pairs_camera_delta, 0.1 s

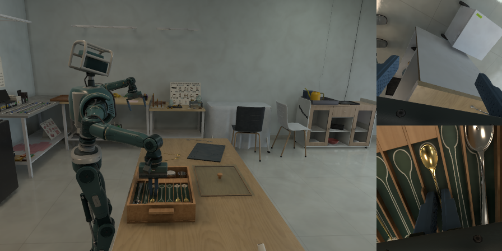R -142 270 1107, -3 97 25, -100 -1 -8, 8. L -397 -144 2137, 23 95 23, 92 -29 28, 110. Base. Camera 1577, 2 -97 -25

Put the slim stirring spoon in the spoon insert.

R: position x=+1 y=-14 z=-3 rotation rx=+0.0 ry=+0.5 rz=+0.1 grip=+1 | L: position x=+0 y=+0 z=+0
